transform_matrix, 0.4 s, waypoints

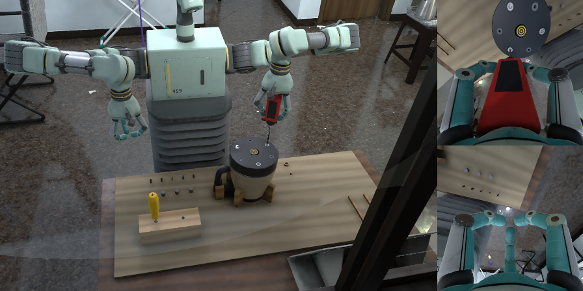R 343 -216 276, 0 0 -100, -24 -97 0, 17, tips 0 -17 132, 14 8 132, -14 8 132. L 353 246 336, 0 -2 -100, 0 -100 2, 36, tips 0 29 145, 26 -14 145, -15 -12 145. Base. Camera 1312 -103 1046, -75 14 -65, 16 99 3
right matrix: 0.971 -0.239 0.001 0.343 -0.239 -0.971 -0.001 -0.216 0.002 0.000 -1.000 0.276; gripper: 0.017; thumb: 0.000 -0.017 0.132; index: 0.014 0.008 0.132; middle: -0.014 0.008 0.132
left matrix: 1.000 0.003 0.000 0.353 0.003 -1.000 -0.018 0.246 0.000 0.018 -1.000 0.336; gripper: 0.036; thumb: 0.000 0.029 0.145; index: 0.026 -0.014 0.145; middle: -0.015 -0.012 0.145
base: 0.000 0.000 0.000

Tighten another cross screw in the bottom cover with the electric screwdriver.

right matrix: 0.971 -0.239 0.001 0.343 -0.239 -0.971 0.000 -0.216 0.001 -0.001 -1.000 0.276; index: 0.015 0.008 0.132
left matrix: 0.999 0.040 0.000 0.353 0.040 -0.999 -0.018 0.246 -0.001 0.018 -1.000 0.341; gripper: 0.021; thumb: 0.001 0.001 0.132; index: -0.012 0.019 0.111; middle: 0.012 -0.010 0.130
